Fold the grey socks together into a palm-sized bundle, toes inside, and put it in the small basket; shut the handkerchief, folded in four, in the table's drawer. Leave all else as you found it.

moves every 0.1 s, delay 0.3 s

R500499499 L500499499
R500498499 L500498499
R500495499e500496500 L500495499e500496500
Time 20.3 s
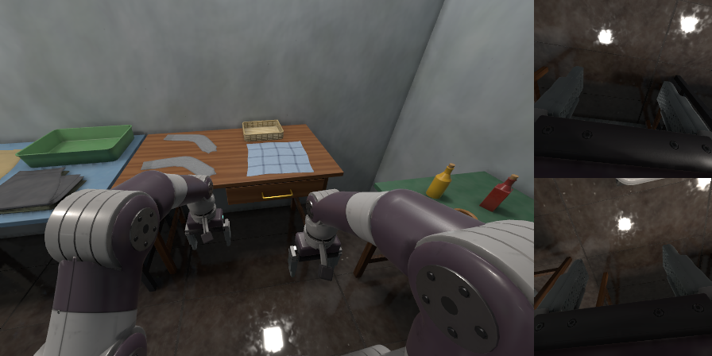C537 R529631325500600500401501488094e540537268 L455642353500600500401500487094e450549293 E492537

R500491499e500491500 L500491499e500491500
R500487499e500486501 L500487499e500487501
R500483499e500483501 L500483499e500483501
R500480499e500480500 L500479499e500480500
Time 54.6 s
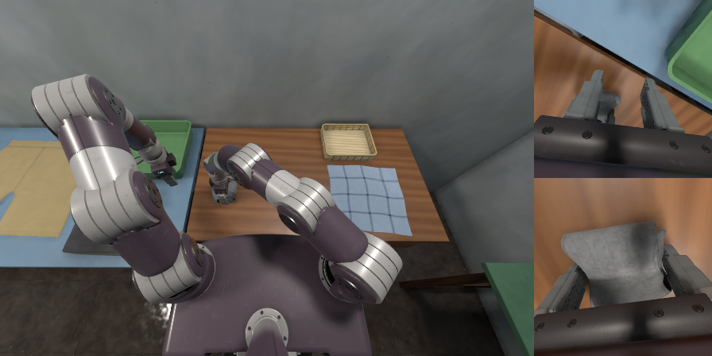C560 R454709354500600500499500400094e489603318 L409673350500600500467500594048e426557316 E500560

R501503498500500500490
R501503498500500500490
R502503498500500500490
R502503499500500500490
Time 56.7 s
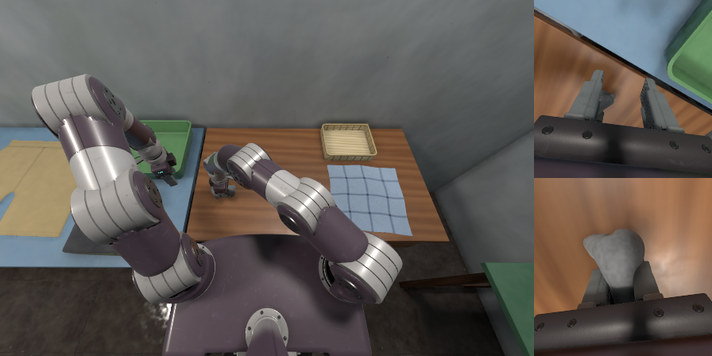C560 R454709354500600500499500400025e489603318 L409672351500600500467500594048e426557316 E500560

R502502499
R502501499
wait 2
R503487499
R504473500
R505462501
R507458501
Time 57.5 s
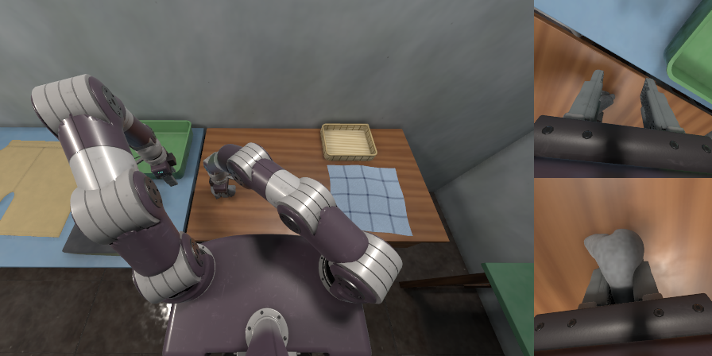C560 R454709353499600500499500400024e489602318 L409673350500600500467500594048e426557315 E500560

R514458505
R523462509
R535473515501500500500
R543484519
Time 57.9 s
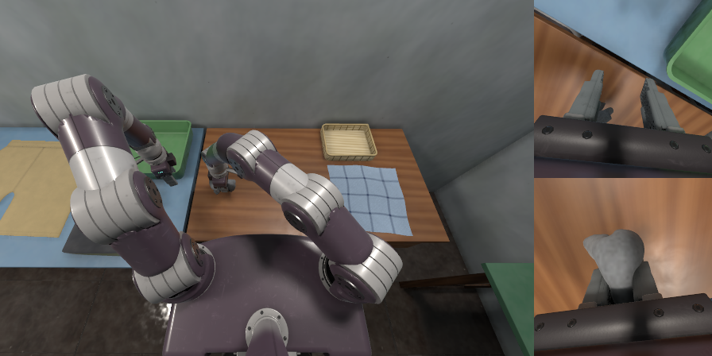C560 R456695354499600501499501400024e491589317 L409673350500600500467500594048e427557315 E500560

R547491521501500501500
R548495522502500501500
R549497522503500500500
R549497522
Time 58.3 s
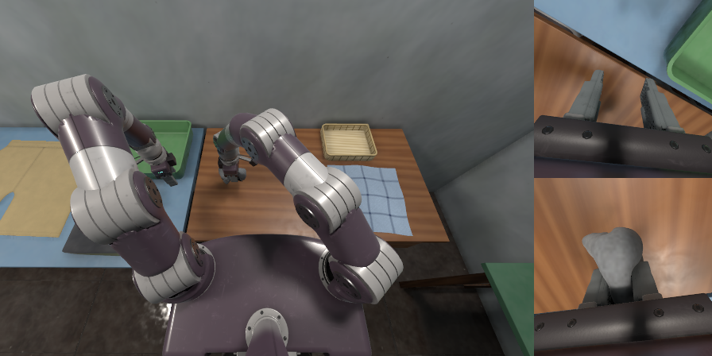C560 R469683360498600501499501400024e501577320 L409673350500600500467500594048e426557315 E500560

R549498521502500500500
R549497522503500500500
R549497522503500499500
R549498522503500499500
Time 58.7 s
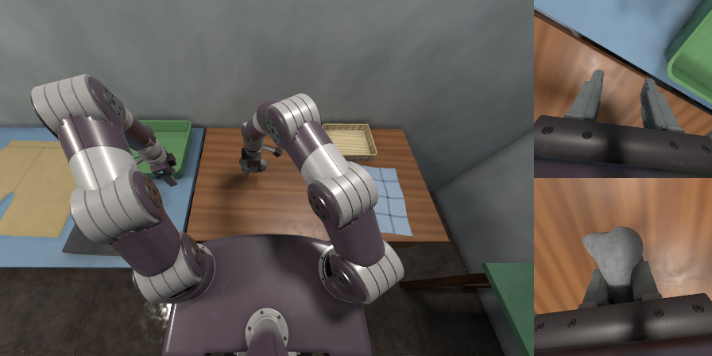C560 R490682369497600504499504400024e513573325 L409673350500600500467500594048e426557315 E500560

R549498523503500499500
R549498522503500499500
R549497522503500499500
R549497523503500499500
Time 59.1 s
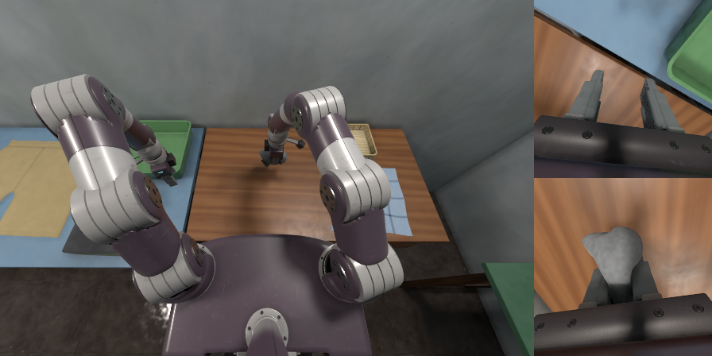C560 R511682379497600507499507400024e525572329 L409673350500600500467500594048e426557315 E500560

R549497523503500498500
R549498522503500498500
R549497522503500498500
R550497522503500498500
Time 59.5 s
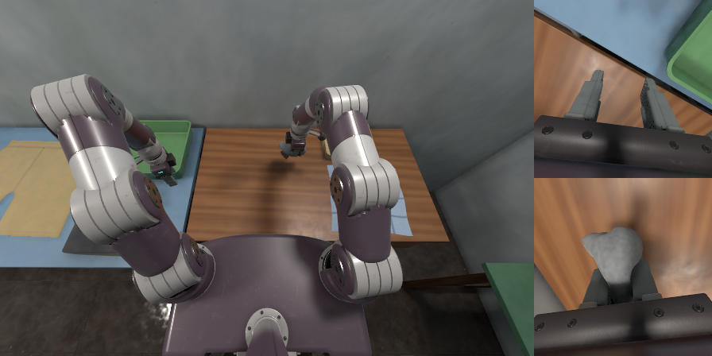C560 R532681388498599510499510401024e538574333 L408673350500600500467500594048e426557315 E500560

R550497523503500498500
R549498523503500498500
R548500522504501498500
R547501521506501497500
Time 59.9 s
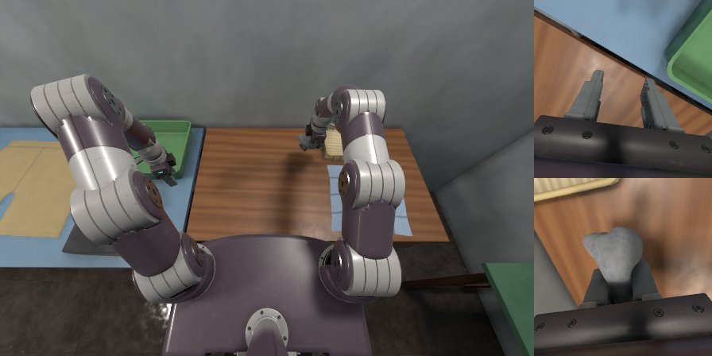C560 R553680397500599513499513401024e549579336 L408672350500600500467500594048e426557315 E500560

R545504520508500496500
R544507519510500496500
R542510517512500495500
R540511517513501495500
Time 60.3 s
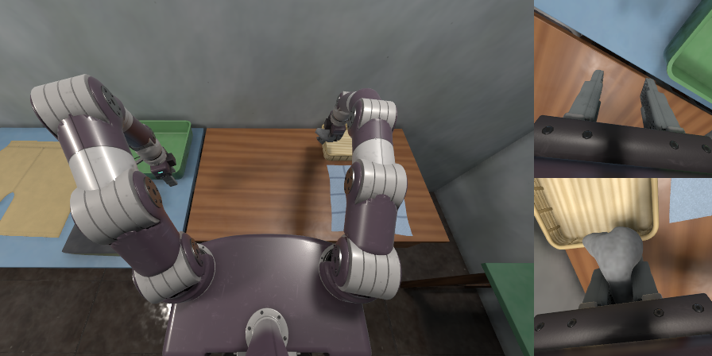C560 R574680407503598518499518402023e560587338 L408672350500600500467500594048e426557315 E500560

R535511515513501495490
R530509513511500495500
R518504507507500496500
R506500502
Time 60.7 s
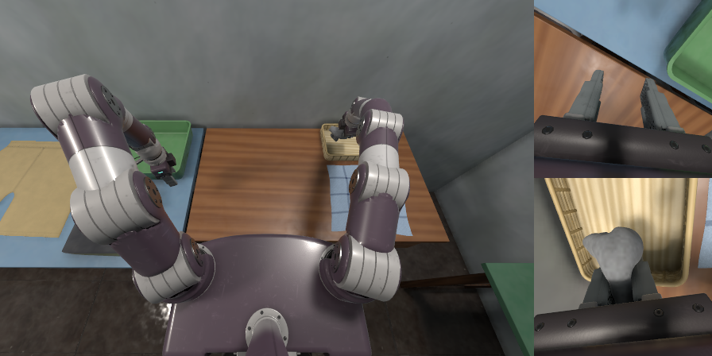C560 R592685414509594532500532405023e568596338 L408672350500600500467500594048e426557315 E500560

hold
hold
hold
hold
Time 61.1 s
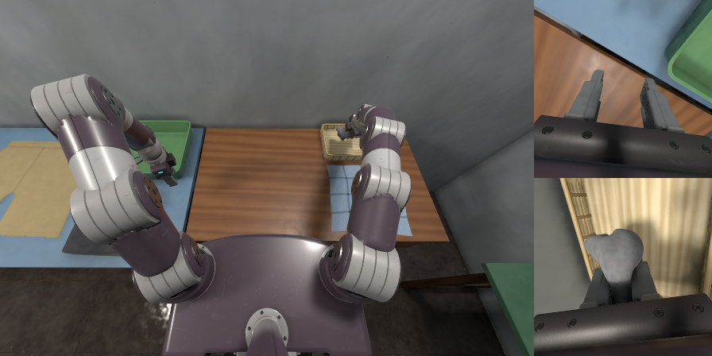C560 R600688418514590541502541409022e571600337 L408672350500600500467500594048e425557315 E500560

hold
hold
R498499499 L500499499
R498499499501500500500
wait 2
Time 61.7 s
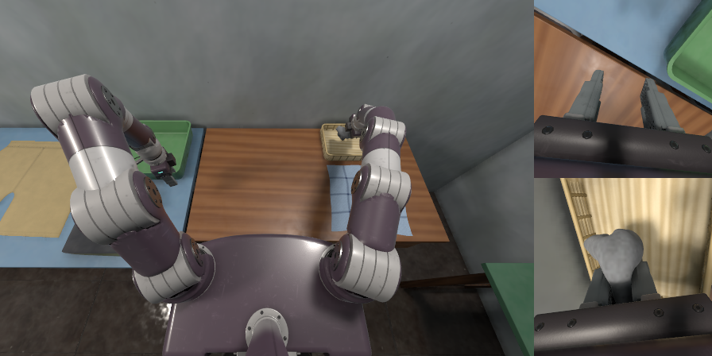C560 R600688418514590541502541409022e571600337 L408672350500600500467500594048e426557315 E500560

R500498499
R500501499
R500516499
R500532499e501529503
R500533499e501529504
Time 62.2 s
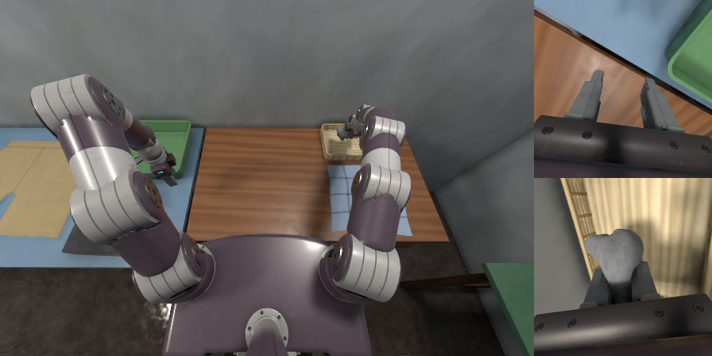C560 R600688418514590542502542409022e571600337 L408672350500600500467500594048e426557315 E500560

R500525499 Le500501501
R500512499
hold
hold
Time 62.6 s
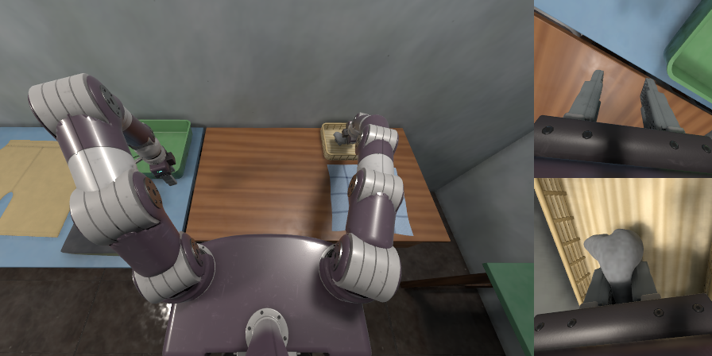C560 R600699418514590541502541409022e571608338 L408671350500600500467500594048e426556314 E500560

hold
hold
R500498500500500500540
R500495499500500500540
R499489499500500500533
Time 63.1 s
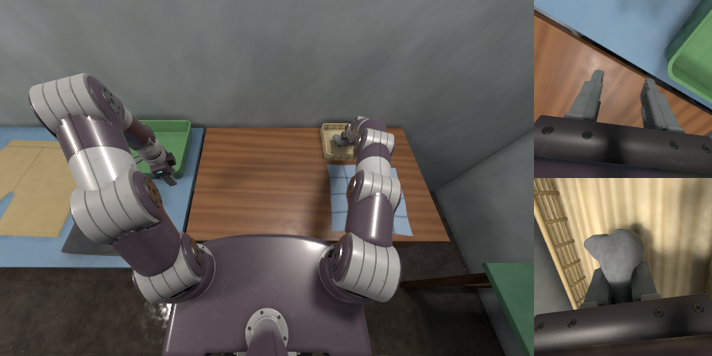C560 R600702418514590542502542409022e571612338 L408672350500600500467500594048e426556315 E500560

R499482498
R499468497
R497457494499500501500
R487462480497500502500
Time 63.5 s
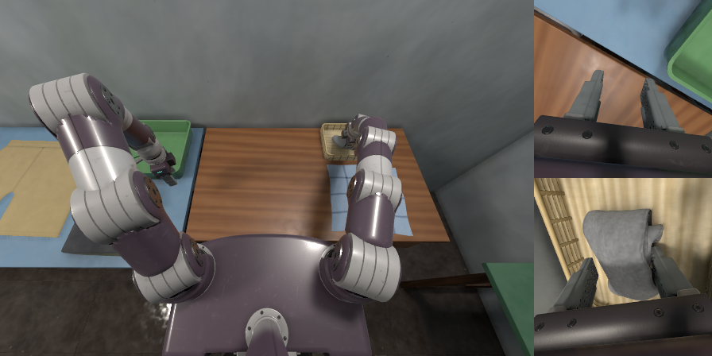C560 R600698418514590542502542409068e571610339 L408672350500600500467500594048e426556315 E500560

R477475465494500503500
R471488456492500503500
R468496452491500504500
R467499451490500504500
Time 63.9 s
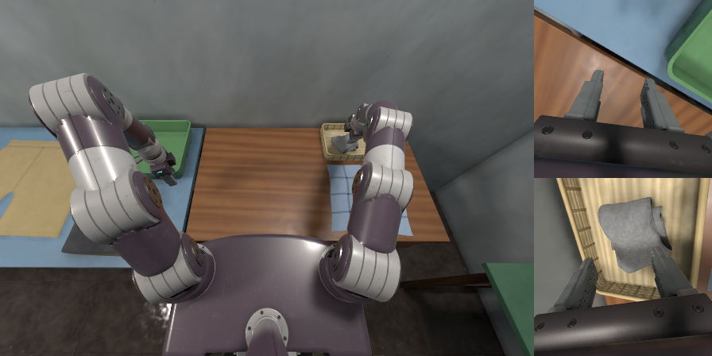C560 R596684412513591539502540408068e570592337 L408672350500600500467500594048e426556315 E500560

R467500450490499504500 L503500499500501500500
R467500450490499504500 L515503499500504500500
R467499450490500503500 L529507499500508500500
R468499450490500503500 L540510500501511500500
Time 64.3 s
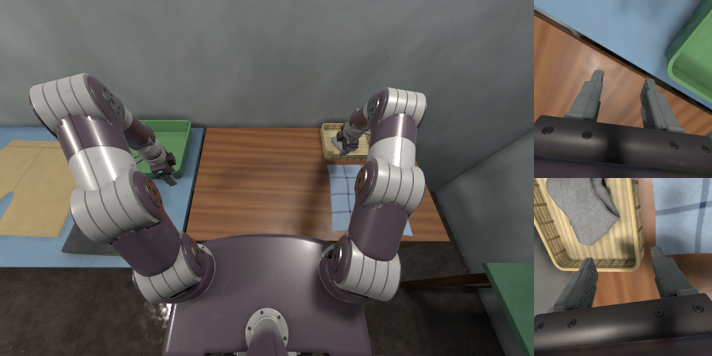C560 R582682393508596528500528404068e565576332 L409672350500600500467500594048e426556315 E500560

R467500450490499503500 L545511500501513500500
R467500450490500503500 L547512499500513500500
R468499451490500502500 L547512498500513500500
R471499455491500502500 L543511499500512499500
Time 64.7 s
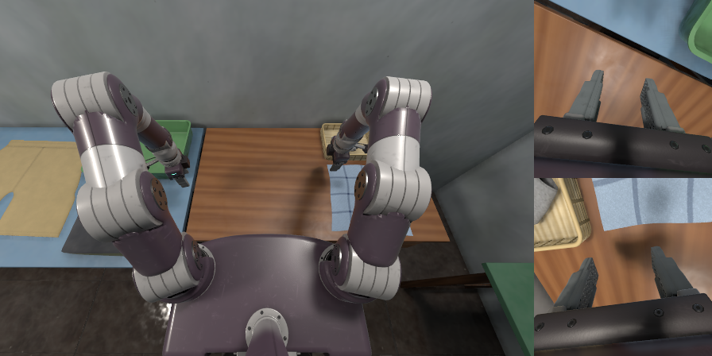C560 R567681372503599516499516401068e558566327 L422676350500600500479500598048e432557317 E500560

R476499462492500502500 L536509499500510499500
R486499477 L521505499500506499500
R495500491 L507501499
L501499500501500499500
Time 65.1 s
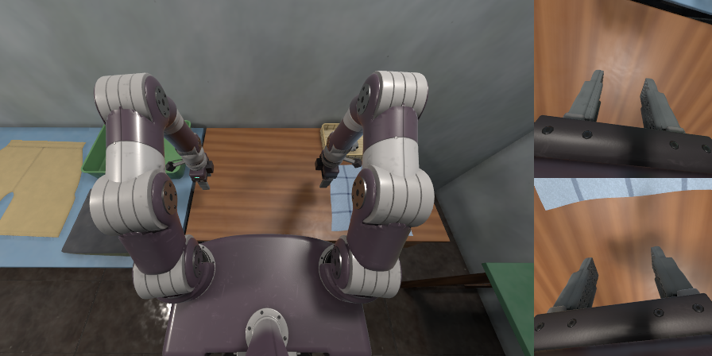C560 R554681353501600503499503400068e551560323 L441681350499600500498500600048e443559321 E500560

hold
R500499499
hold
hold
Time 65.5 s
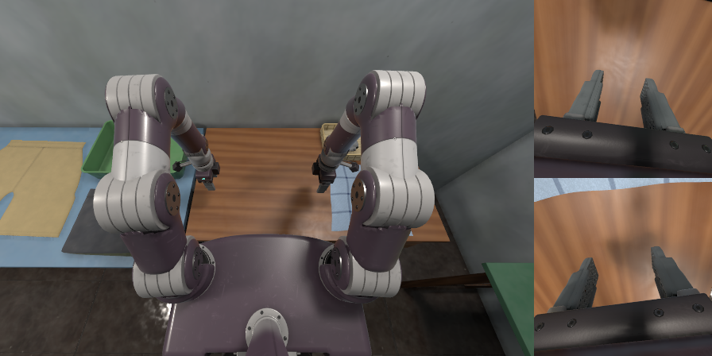C560 R551681349500600501499501400068e549559322 L444682350500600500501500600048e447560322 E500560

L499500499
hold
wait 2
B500498500
B500492500
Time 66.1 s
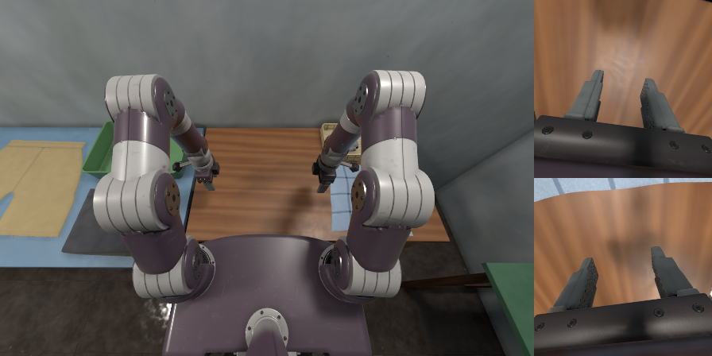C560 R551681349500600500499500400068e549559322 L444682350500600500501500600048e446560322 E500560

B500483500
B499474500
B499465500
B499457500
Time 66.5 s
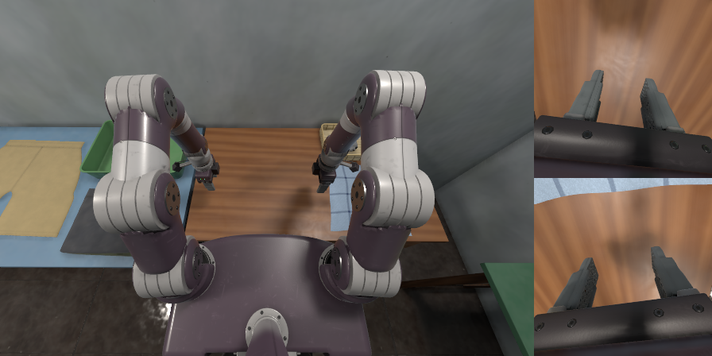C560 R552681349500600500499500400068e550559322 L445682350501600500501500600048e447560322 E500560

B499450500
B499445500
B499440500
B499435500
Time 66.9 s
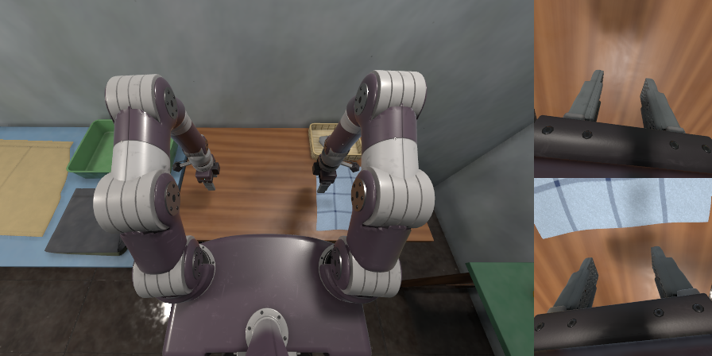C560 R552681349500600500499500400068e547559322 L445682350500600500501500600048e444560322 E500560

B499432500
B499431500
B498431500
B498432500
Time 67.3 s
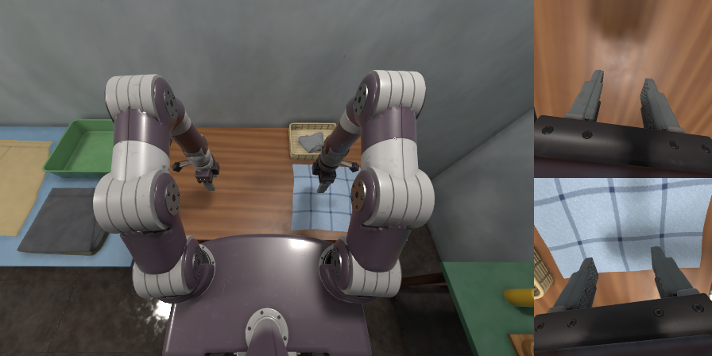C560 R552681349500600500499500400068e546559322 L444682350500600500501500600048e443560322 E500560

B499434500
B499437500
B499442500
B499448500
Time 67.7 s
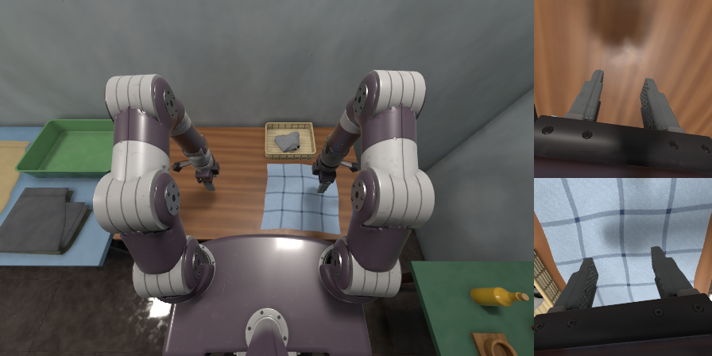C560 R551681349500600500499500400068e545559322 L444682350500600500501500600048e442560322 E500560

B499454500
B499461500
B500469500
B500478500
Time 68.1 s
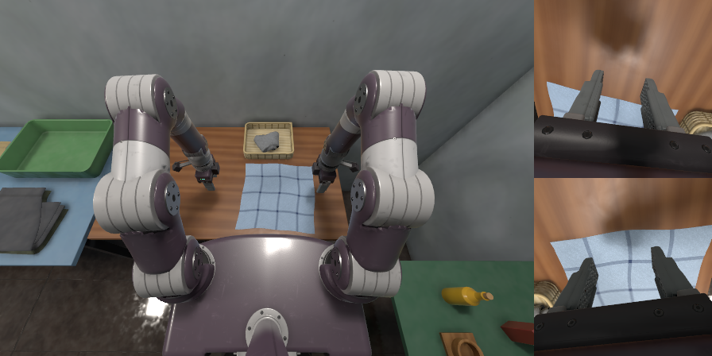C560 R551681349499600500499500400068e546559322 L444682350500600500501500600048e443560322 E500560

B500487500
hold
hold
hold
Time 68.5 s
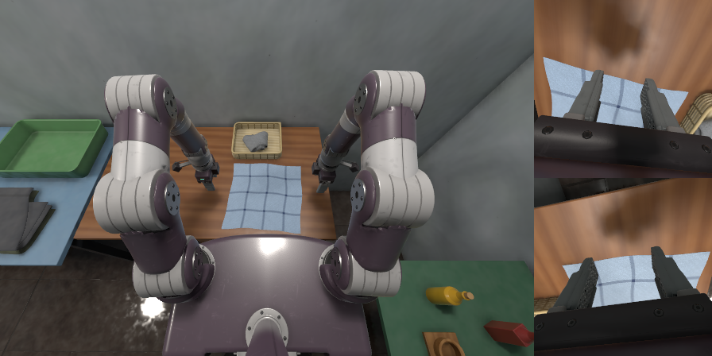C560 R551681349499600500499500400068e547559322 L443682350500600500501500600048e444560322 E500560

hold
hold
R487510497500501500480 L513510500500501500500
R473521495500503500500 L523521501500503500500
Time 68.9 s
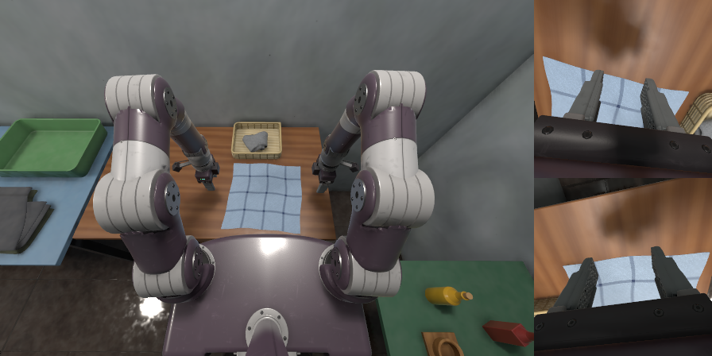C560 R552681349500600500499500400068e550559322 L444682350500600500501500600048e447560322 E500560

R467525495500503500500 L526525502500504500500
R467525495500503500500 L526524502500504500500
R467524495500504500500 L527524501500503500500
R469522494500503500500 L526522500501503500500
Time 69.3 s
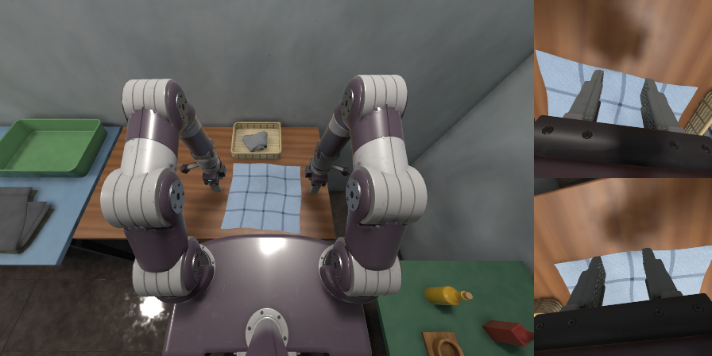C560 R544687348500600500496500400048e545563325 L450688351500600500504500600048e450564325 E500560

R481514495 L517514500
L506504499500501499500
R499500499500501501500
L500499499
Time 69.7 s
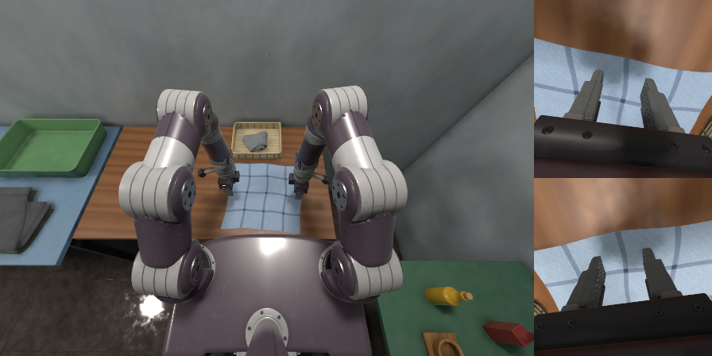C560 R531697346501600500492500400048e534572329 L461698351499600500508500600048e458573329 E500560

hold
R500501499 L500502500
R500512499 L500512499
R500523500 L500523499
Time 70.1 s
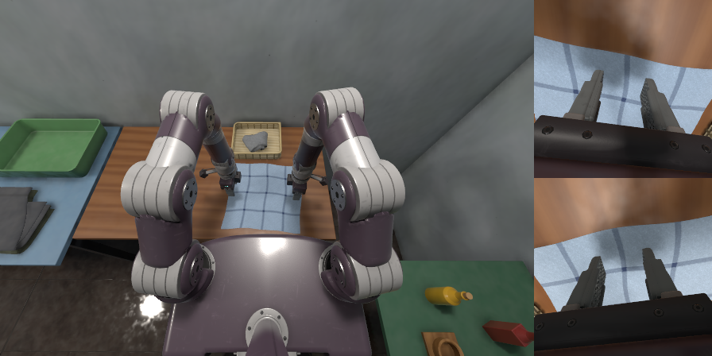C560 R530698347500600500491500400048e532573329 L462698351500600500509500600048e459574330 E500560

R500523500 L500523500
R500517499 L500517499
R500512498 L500512498
R500509498 L501509498
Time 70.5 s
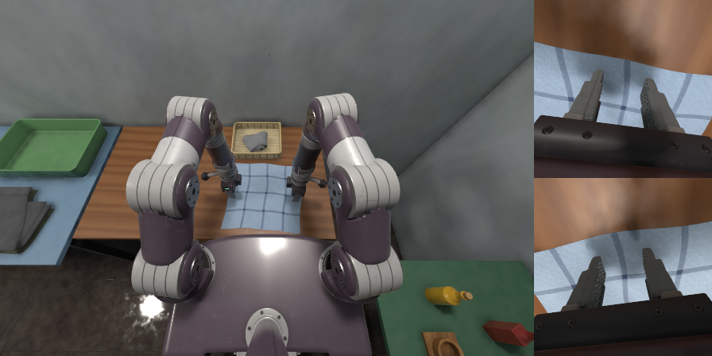C560 R530705347500600499491499400048e532578332 L462705351500600499509501600048e460579332 E500560

L501504499
L500504499
hold
R500504499500500500500
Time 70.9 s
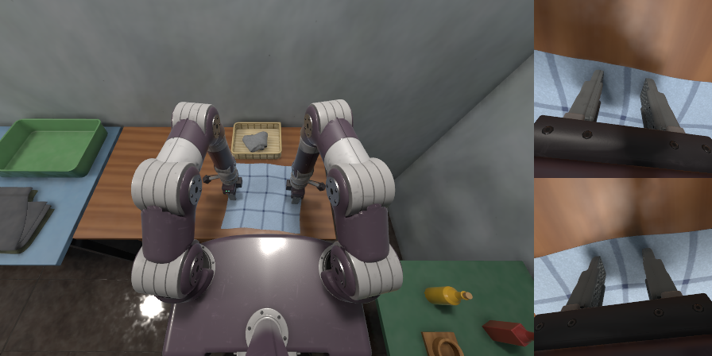C560 R530709347500600500491500400048e532583334 L462710352500600500509500600048e460584335 E500560

hold
hold
R500505499500500500490 L500505499500500500490
R500505499500500500490 L500505499500500500490
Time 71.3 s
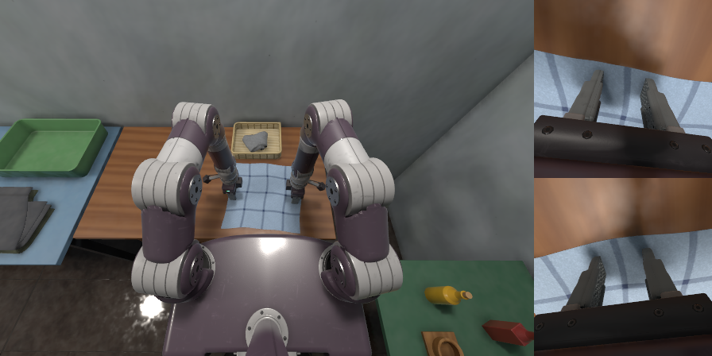C560 R530709347500600500491500400048e532583334 L462709352500600500509500600048e460584335 E500560

R500505499500500500490 L500505499500500500490
R500504499500500500490 L500504499500500500490
R500503499500500500490 L500503499500500500490
R500503500500500500490 L500502499500500499490
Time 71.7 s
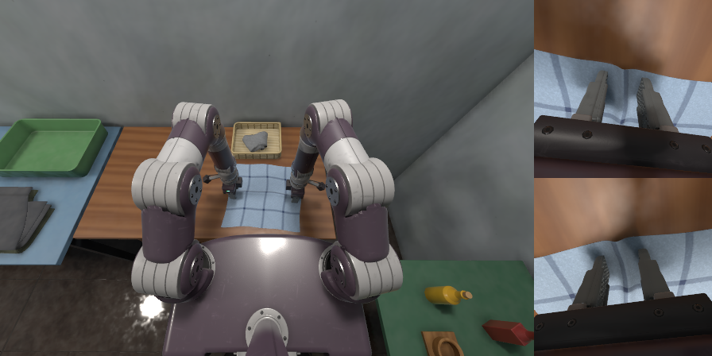C560 R530709348500600500491500400039e532583335 L462709352500600500509500600039e460584335 E500560

R500503499500500500490 L500502499500500499490
R501503499500500500490 L500502499500500500490
R501503499500500500490 L500502499500500500491
R500503499500500500494 L500502499500500500494
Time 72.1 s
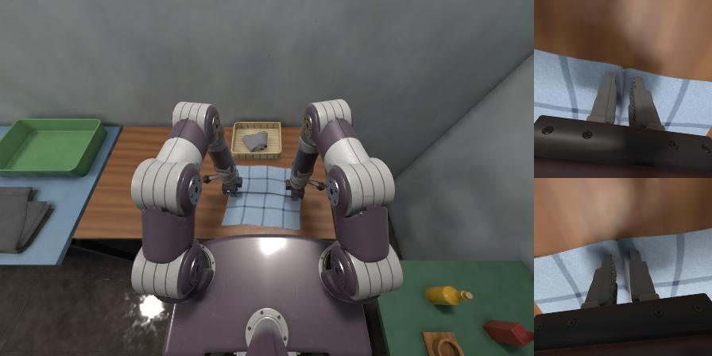C560 R530709347500600500491500400020e531583334 L462709352500600500509500600018e460584334 E500560

R500503499500500500494 L500502499500500500495
hold
hold
R500490499 L500489498
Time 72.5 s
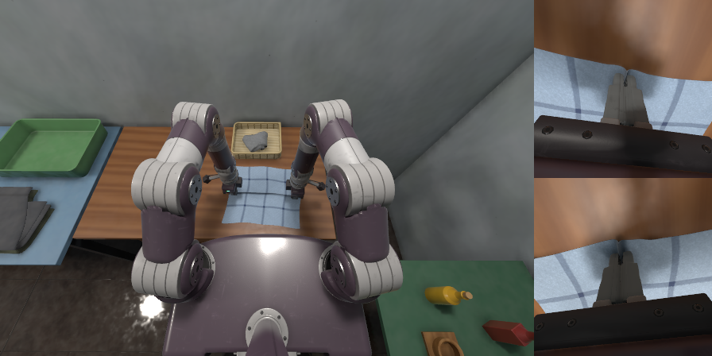C560 R530709347500600500491500400003e532583334 L462709352500600500509500600002e460584335 E500560

R500476500 L500476499
R500463502500499500500 L501463501500499500500
R500457503500498500500 L501456501500498500500
R500454506500498500500 L500453502500498500500
R500453509499497500500 L500453504499497500500
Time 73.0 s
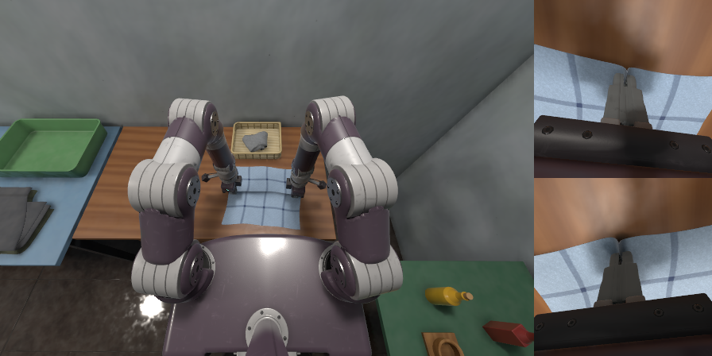C560 R530704347500600500491500400002e532578331 L462705351500600500509500600002e460579332 E500560

R500453510499497500500 L500453505499497500500
R499453510499497500500 L501454506499497500500
R499457509 L501458504
R499464507500498500500 L500464503500498500500
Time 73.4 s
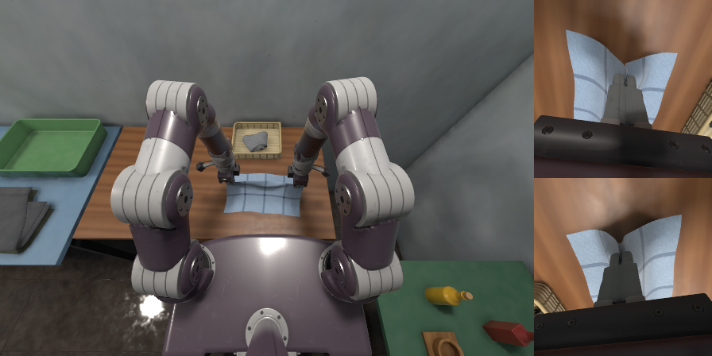C560 R530687349500600501494501400002e534563324 L462687353500600501506499600002e458563324 E500560

R500479504 L500478501
hold
hold
L500500500
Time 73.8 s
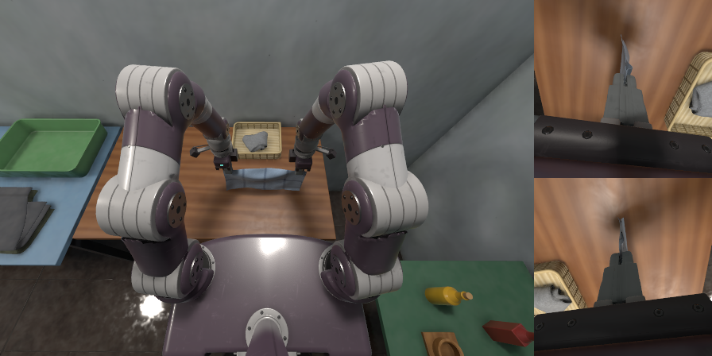C560 R530667354500600501498501400002e536551315 L462667355500600501502499600002e457552316 E500560

hold
hold
hold
R500508492 L500509492
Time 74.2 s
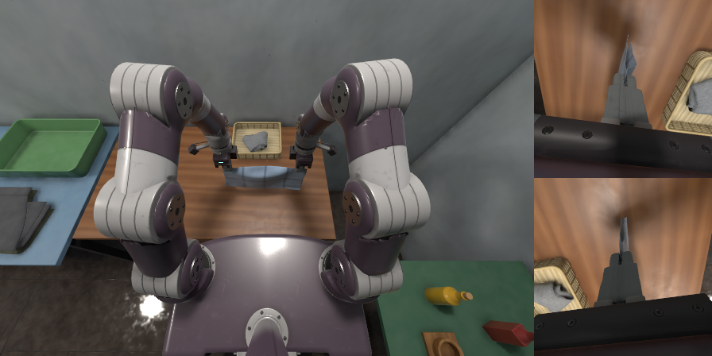C560 R530665355500600500499500400002e536551315 L462665355500600500502500600002e457551315 E500560

R500519485 L500519485
R500525480 L500525481
R501527477 L500527478
R501528475 L500528474
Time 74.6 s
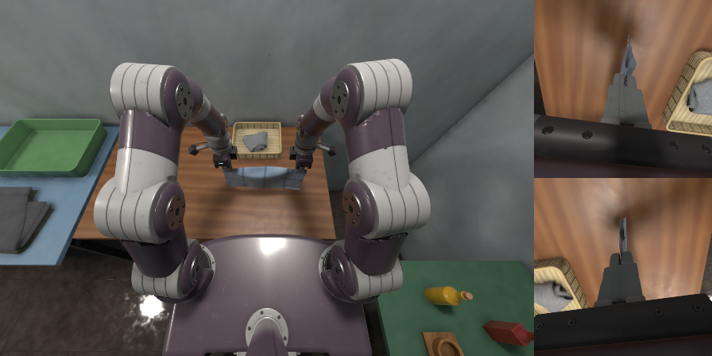C560 R530667354500600500499500400002e536551315 L462667354500600500502500600002e457552315 E500560

R501528473 L500528472
R500528471 L500528472
R500527471 L500527471
R501526471e493519512 L500526472
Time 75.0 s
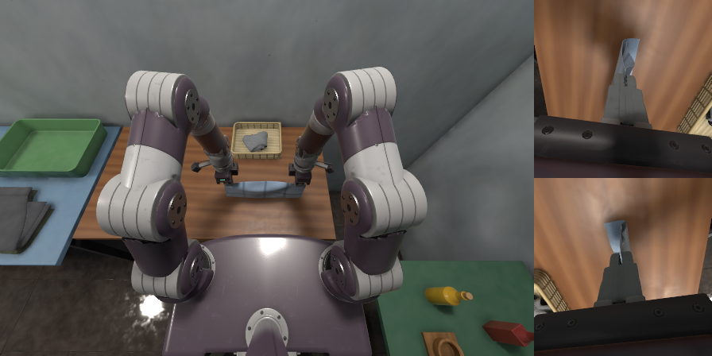C560 R530679344500600500499500400002e534556318 L462679345500600500502500600002e458557318 E500560

R501525473e491521515 L500525472e504521503
R501524474 L500524474
R500522475 L500522475
R500520477 L500520477
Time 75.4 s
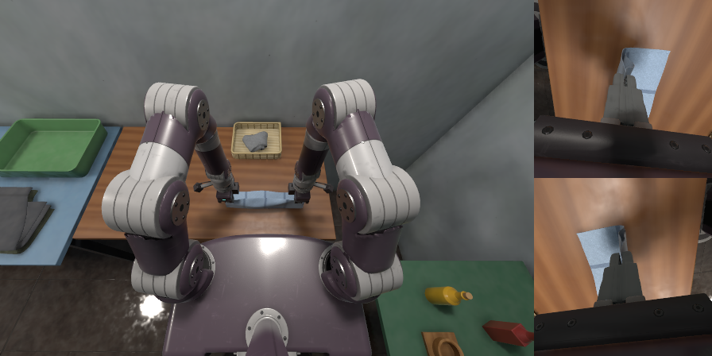C560 R529690334500600500499500400002e531564323 L462690334500600500501500600002e460565322 E500560

R501519480 L500519480
R501516483 L500516484
R500512486 L500512487
R500506492 L500506491
